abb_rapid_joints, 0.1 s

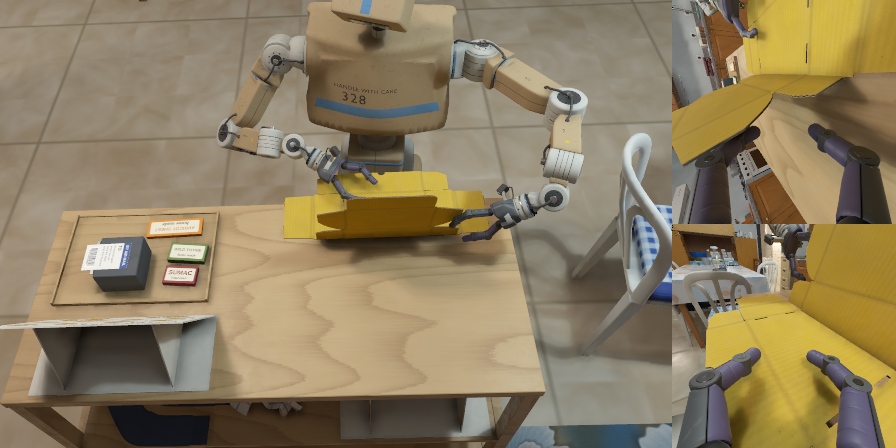R joints 23 34 -33 134 -46 -23 149, 346 -11 872, 37 89 -28, 92 -38 0, 53, tips 0 -35 146, 0 34 147. L joints 101 47 -93 65 -58 53 44, 519 238 939, 11 -84 -54, -6 53 -84, 56, tips 0 36 146, 0 -36 147. Torso joints 370. Base. Camera 1399 56 2163, -58 -9 -81, -10 99 -4
T_ROB_R: MoveAbsJ [23.2,33.7,-33.0,134.3,-45.7,-23.0,148.7], vmax, fine, tool0;
T_ROB_R: g_MoveTo 53.0;
T_ROB_R: Set_thumb [0.0,-35.2,146.3];
T_ROB_R: Set_index [0.0,34.3,146.8];
T_ROB_L: MoveAbsJ [101.3,47.4,-92.9,65.1,-58.2,52.6,43.6], vmax, fine, tool0;
T_ROB_L: g_MoveTo 55.5;
T_ROB_L: Set_thumb [0.0,36.4,146.3];
T_ROB_L: Set_index [0.0,-35.7,147.1];
Set_torso [369.6];
Set_base [0.0,0.0,0.0];

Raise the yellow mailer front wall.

T_ROB_R: MoveAbsJ [14.1,43.8,-26.3,139.6,-41.7,-12.1,146.7], vmax, fine, tool0;
T_ROB_R: g_MoveTo 55.2;
T_ROB_R: Set_thumb [0.0,-36.3,146.3];
T_ROB_R: Set_index [0.0,35.5,146.8];
T_ROB_L: MoveAbsJ [106.8,55.1,-92.7,76.3,-65.5,45.8,46.3], vmax, fine, tool0;
T_ROB_L: g_MoveTo 55.4;
T_ROB_L: Set_thumb [0.0,37.0,146.2];
T_ROB_L: Set_index [0.0,-36.4,147.2];
Set_base [-0.2,0.0,0.0];
